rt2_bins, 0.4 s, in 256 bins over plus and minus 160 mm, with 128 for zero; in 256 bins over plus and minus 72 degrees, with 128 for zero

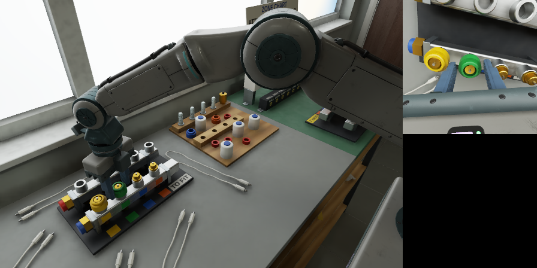R 648 333 97, 0 1 -100, 33 -94 0, 45. Base. Camera 189 502 571, 57 -58 -58, -71 -70 0

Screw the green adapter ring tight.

0 128 128 128 127 128 213 151 128 128 128
